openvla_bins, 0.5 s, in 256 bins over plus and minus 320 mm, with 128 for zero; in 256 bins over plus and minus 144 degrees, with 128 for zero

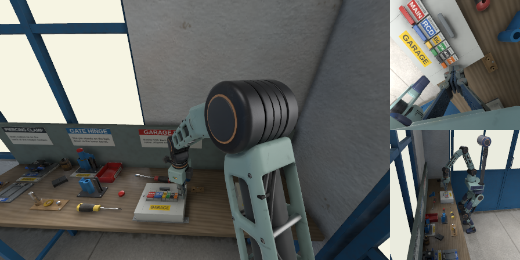R -59 296 640, 1 89 46, 35 -44 83, 0. Base. Camera 1505, 0 -89 -46

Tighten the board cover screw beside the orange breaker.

128 128 128 128 179 155 0 128 128 128
